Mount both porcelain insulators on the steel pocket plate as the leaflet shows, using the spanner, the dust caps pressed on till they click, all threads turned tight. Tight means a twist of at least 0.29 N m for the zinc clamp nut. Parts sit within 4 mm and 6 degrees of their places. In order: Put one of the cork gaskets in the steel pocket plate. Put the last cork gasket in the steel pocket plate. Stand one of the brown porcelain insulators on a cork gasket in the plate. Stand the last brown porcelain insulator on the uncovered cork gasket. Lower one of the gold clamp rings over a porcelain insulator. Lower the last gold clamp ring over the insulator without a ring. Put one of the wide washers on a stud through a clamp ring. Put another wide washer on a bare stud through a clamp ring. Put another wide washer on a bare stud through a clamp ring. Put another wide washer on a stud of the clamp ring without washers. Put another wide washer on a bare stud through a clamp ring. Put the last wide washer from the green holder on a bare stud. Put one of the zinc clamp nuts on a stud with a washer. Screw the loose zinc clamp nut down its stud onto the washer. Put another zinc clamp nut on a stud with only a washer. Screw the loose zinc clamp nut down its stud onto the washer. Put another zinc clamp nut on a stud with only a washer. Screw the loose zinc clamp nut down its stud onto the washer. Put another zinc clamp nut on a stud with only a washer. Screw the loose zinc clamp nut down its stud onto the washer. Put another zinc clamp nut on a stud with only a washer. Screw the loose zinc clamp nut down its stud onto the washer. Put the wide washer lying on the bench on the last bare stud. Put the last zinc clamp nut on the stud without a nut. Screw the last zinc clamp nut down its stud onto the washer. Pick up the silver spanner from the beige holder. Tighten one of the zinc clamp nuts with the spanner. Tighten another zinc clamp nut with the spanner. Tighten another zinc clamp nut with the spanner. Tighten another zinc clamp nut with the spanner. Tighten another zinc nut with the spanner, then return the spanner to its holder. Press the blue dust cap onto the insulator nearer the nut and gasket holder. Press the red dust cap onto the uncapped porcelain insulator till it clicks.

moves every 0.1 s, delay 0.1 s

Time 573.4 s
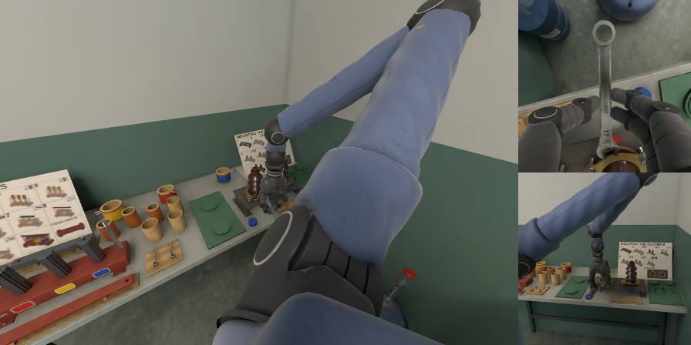C533 R521640396498600498405497469011t500484676i515516677m485519677e601483365 E432532

R534498530498485506500
R519499523499490505500
R507499512
R501498502500499500500
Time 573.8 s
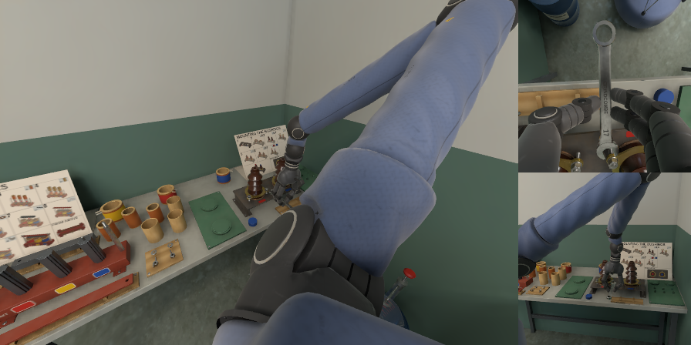C533 R531641406490599494412489454011t500484676i515516677m485519677e606483358 E432532

hold
hold
hold
hold
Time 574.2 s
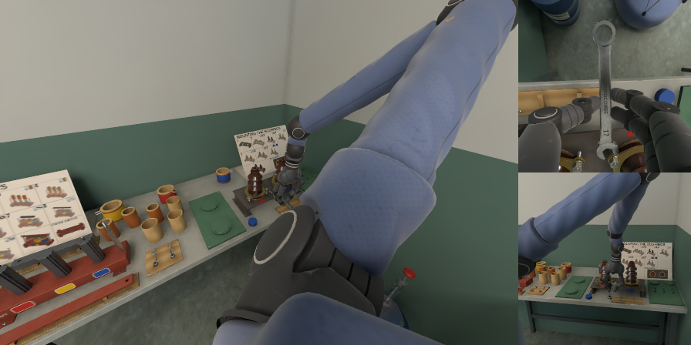C533 R531640406491599494412489454011t500484676i515516677m485519677e606482358 E432532

R498499499
hold
hold
hold
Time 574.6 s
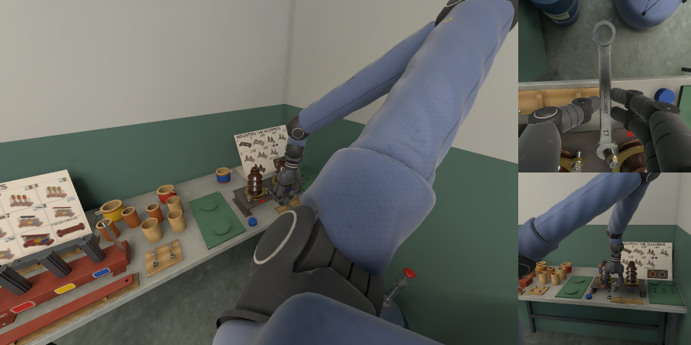C533 R530641406491599494412489454011t500484676i515516677m485519677e605483359 E432532

hold
hold
hold
R499499500
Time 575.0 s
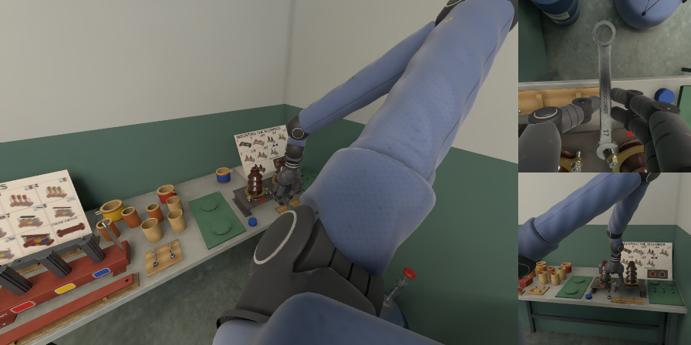C533 R530641406491599494412489454011t500484676i515516677m485519677e605483359 E432532

R496498500500501500500
R494498500501502500500
R494498500501503500500
R495498500500503500500
